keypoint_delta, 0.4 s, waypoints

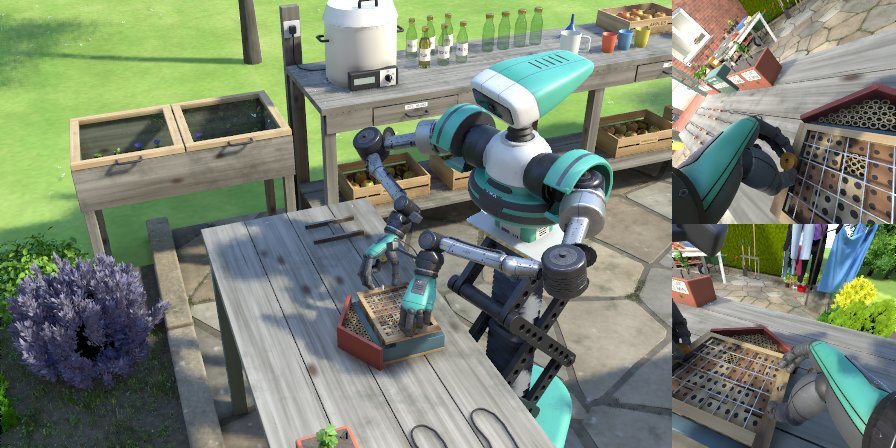R 84 1167 1604, 9 86 -50, -95 -8 -30, 52, tips 15 13 124, 24 80 125, 6 80 125, -10 40 66, -21 39 60. L 146 1164 1411, 0 100 1, 43 0 90, 22, tips 15 -25 124, 25 -62 126, 7 -63 126, -10 -40 66, -22 -39 60. Base. Camera 1263, -2 52 86, 100 4 0

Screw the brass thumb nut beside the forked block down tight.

R501506500501502501493500499t495499500i500500500m500500501r500501500l500500501 L499500501505501476499501523t501487497i499507498m500503498r500500497l501500497 B500500500
